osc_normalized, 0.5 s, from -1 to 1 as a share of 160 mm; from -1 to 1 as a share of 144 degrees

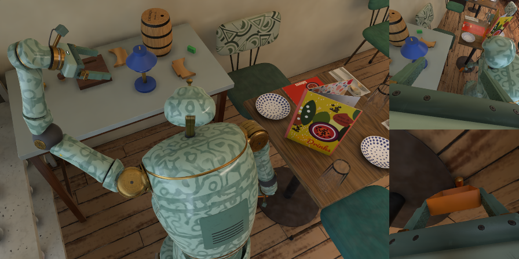R 217 -455 118, 20 -8 -98, 36 93 0, 90. L 472 211 1185, 8 -85 -52, -100 -8 -1, 110. Base. Camera -321 259 1850, 53 -26 -81, -42 -91 2

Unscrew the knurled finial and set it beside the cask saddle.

[0.047, -0.030, 0.135, 0.003, 0.015, 0.021, -0.45, 0.000, 0.000, 0.000, 0.000, 0.000, 0.000, -1.00, 0.000, 0.000, 0.000]
